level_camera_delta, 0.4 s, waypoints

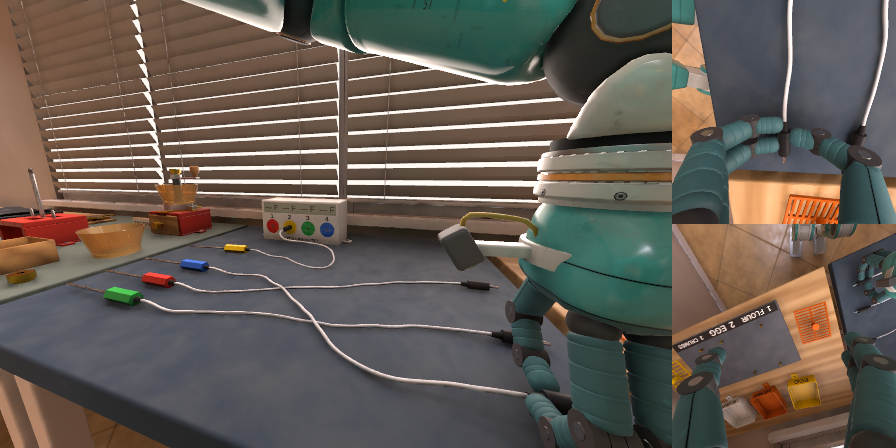R 385 -89 54, 0 100 0, -80 0 60, 126, tips 0 -75 146, 12 74 147, -12 74 147. L 151 162 127, 0 100 0, 28 0 96, 5, tips 0 13 128, 12 -9 130, -12 -11 131. Base. Head 37 12. Camera 171, 0 21 98, 100 0 0

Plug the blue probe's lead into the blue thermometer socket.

R500500500 L468460524500479500495t500490494i500509495m500510495 B500500500
